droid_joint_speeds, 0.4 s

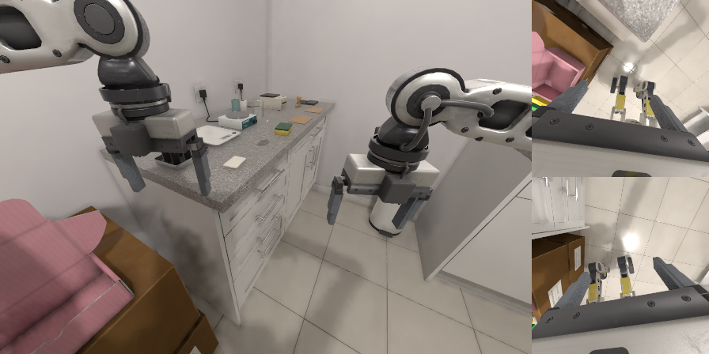R joints 105 45 -87 116 -75 98 -108, 373 -154 960, 0 0 -100, 0 -100 0, 110. L joints 128 50 -101 114 120 -97 64, 356 190 1027, 0 0 -100, 0 -100 0, 110. Torso joints 314. Base. Camera 129 8 1206, 83 7 -56, 9 -100 0

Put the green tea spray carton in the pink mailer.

[0.00, 0.00, 0.00, 0.01, 0.00, 0.00, 0.01, 0.00, 0.00, 0.00, 0.00, 0.01, 0.00, 0.00, 0.00, 0.00, 0.000, 0.185, 0.000, 0.000]
